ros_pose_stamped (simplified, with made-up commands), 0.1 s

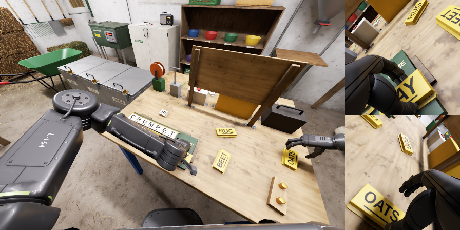R 350 -572 56, 0 0 -100, 67 74 0, 56, tips 13 5 105, 20 74 106, 6 74 105, -8 34 55, -18 33 50. L 360 -63 38, 0 1 -100, -86 51 0, 38, tips 14 -12 105, 20 -63 105, 6 -63 105, -9 -36 47, -18 -35 43. Base. Camera 133 -6 540, 69 -2 -72, -3 -100 0
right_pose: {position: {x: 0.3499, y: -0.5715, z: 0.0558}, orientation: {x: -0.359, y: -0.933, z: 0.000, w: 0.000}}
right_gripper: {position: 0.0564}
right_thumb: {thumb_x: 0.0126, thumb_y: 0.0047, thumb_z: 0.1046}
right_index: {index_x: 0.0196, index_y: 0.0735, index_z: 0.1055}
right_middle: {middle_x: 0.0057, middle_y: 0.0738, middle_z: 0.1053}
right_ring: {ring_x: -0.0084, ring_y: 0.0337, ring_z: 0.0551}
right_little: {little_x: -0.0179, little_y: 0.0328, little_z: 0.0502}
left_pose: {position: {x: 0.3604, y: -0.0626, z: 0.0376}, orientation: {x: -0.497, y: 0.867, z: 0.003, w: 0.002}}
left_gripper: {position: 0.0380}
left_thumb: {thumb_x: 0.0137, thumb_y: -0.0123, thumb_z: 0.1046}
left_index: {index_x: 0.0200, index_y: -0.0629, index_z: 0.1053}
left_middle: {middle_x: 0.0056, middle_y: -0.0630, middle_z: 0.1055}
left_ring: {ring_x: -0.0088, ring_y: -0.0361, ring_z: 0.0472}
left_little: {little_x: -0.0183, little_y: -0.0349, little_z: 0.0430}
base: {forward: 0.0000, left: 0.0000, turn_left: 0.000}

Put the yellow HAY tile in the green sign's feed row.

right_pose: {position: {x: 0.3498, y: -0.5713, z: 0.0559}, orientation: {x: -0.359, y: -0.933, z: 0.000, w: 0.000}}
right_gripper: {position: 0.0562}
right_thumb: {thumb_x: 0.0125, thumb_y: 0.0048, thumb_z: 0.1046}
right_index: {index_x: 0.0195, index_y: 0.0734, index_z: 0.1055}
right_middle: {middle_x: 0.0055, middle_y: 0.0744, middle_z: 0.1053}
right_ring: {ring_x: -0.0086, ring_y: 0.0339, ring_z: 0.0550}
right_little: {little_x: -0.0177, little_y: 0.0328, little_z: 0.0502}
left_pose: {position: {x: 0.3804, y: -0.0272, z: 0.0352}, orientation: {x: -0.498, y: 0.867, z: 0.003, w: 0.003}}
left_gripper: {position: 0.0232}
left_thumb: {thumb_x: 0.0161, thumb_y: -0.0434, thumb_z: 0.0956}
left_index: {index_x: 0.0180, index_y: -0.0466, index_z: 0.1014}
left_middle: {middle_x: 0.0050, middle_y: -0.0465, middle_z: 0.1002}
left_ring: {ring_x: -0.0091, ring_y: -0.0355, ring_z: 0.0466}
left_little: {little_x: -0.0180, little_y: -0.0349, little_z: 0.0431}
base: {forward: 0.0001, left: 0.0001, turn_left: 0.000}
